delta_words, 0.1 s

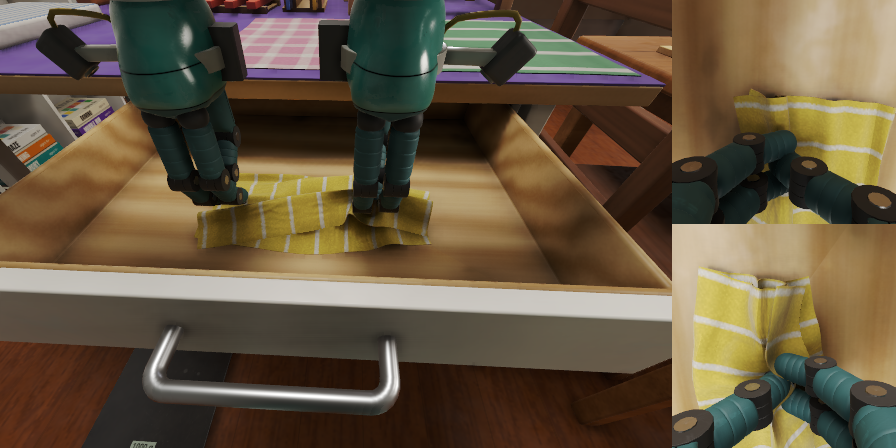R 35 167 202, 0 100 0, -5 0 -100, 0, tips 0 -5 146, 12 3 147, -12 5 147. L -105 169 209, -1 100 0, 3 0 100, 0, tips 0 0 143, 12 -1 146, -12 1 146. Base. Head 3 46. Camera 891, 0 72 70, 100 0 0

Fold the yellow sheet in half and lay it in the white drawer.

R up 18 away 5 tipaway 0t500529481i500477487m500477488 L up 17 away 5 tipaway 0t500478485i500519489m500519488 B500500500
